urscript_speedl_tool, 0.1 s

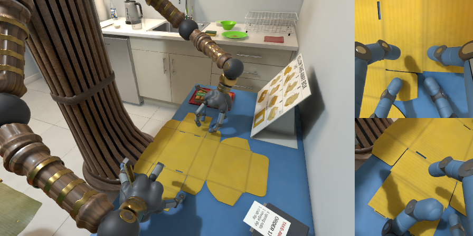R -104 579 382, 9 60 79, 88 33 -35, 195, tips 0 -118 177, 45 0 179, 3 110 178, 26 0 113. L 122 599 707, -34 93 -12, -33 0 94, 65, tips 0 42 179, 42 0 179, 0 -42 179, -39 0 178. Base. Camera 1408, -2 62 78, 100 3 0

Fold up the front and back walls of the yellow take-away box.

speedl(in_tool([0.000, 0.000, 0.000, 0.00, 0.00, 0.00]), a=5) # right
rq_move(0) # right
set_thumb([0.000, 0.000, 0.000]) # right
set_index([0.000, 0.000, 0.000]) # right
set_middle([-0.028, 0.011, -0.010]) # right
set_ring([0.000, 0.000, 0.000]) # right
speedl(in_tool([0.000, 0.000, 0.000, 0.00, 0.00, 0.00]), a=5) # left
rq_move(170) # left
set_thumb([0.000, 0.000, 0.000]) # left
set_index([0.000, 0.000, 0.000]) # left
set_middle([0.000, 0.000, 0.000]) # left
set_ring([0.000, 0.000, 0.000]) # left
set_base([0.000, 0.000, 0.00])
